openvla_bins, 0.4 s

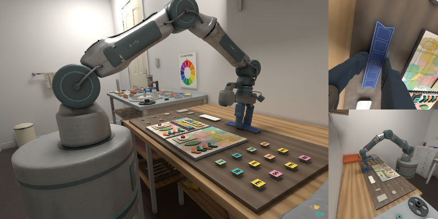R 336 71 832, -9 99 14, -88 -1 -48, 38. Camera 319, -7 -97 -23

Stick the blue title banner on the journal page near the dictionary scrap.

100 114 108 131 129 124 98
